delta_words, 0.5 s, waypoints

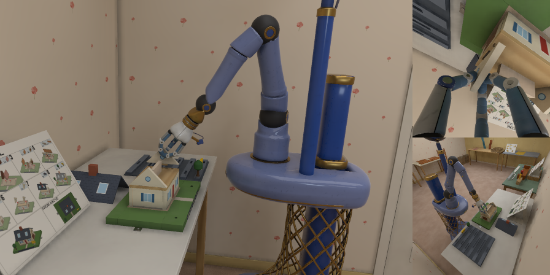R -145 371 1231, -60 79 11, -15 2 -99, 6, tips 0 -17 147, 6 5 144, -6 5 144. Base. Camera 522, 1 24 97, 100 -5 0

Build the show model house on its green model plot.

R down 12 away 1 open 2t500526484i495482492m508481490 B500500500
